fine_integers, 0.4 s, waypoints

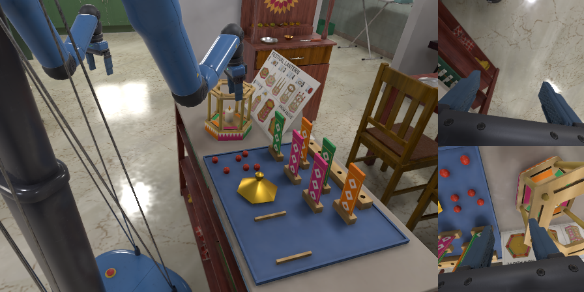R 587 -185 1040, 11 -7 -99, 66 75 2, 56. L 482 418 1044, 0 0 -100, 0 100 0, 94. Base. Camera -376 -631 1535, 72 38 -57, 49 -87 3
58700,-18534,103951,10675,28232,-393,5595,48212,41808,104411,0,-31407,8,9400,0,0,0

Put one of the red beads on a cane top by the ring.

54558,-22076,99909,6445,28222,-642,4464,48205,41807,104419,0,-31413,1,9400,1,9,0
